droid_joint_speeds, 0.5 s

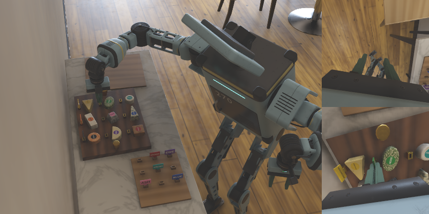R joints 99 82 -79 92 -93 86 131, 441 -553 63, 0 0 -100, -86 51 0, 3. L joints -27 92 67 132 102 -101 -98, 328 392 182, 0 0 -100, 59 -81 0, 48. Torso joints 427. Base. Camera 1306 750 1441, -52 -52 -68, -72 70 1

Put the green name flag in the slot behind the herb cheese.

[-0.01, 0.00, 0.00, 0.00, 0.00, -0.01, 0.00, 0.85, 0.00, 0.00, 0.00, 0.00, 0.00, 0.00, 0.00, 0.56, 0.000, 0.000, 0.000, 0.000]
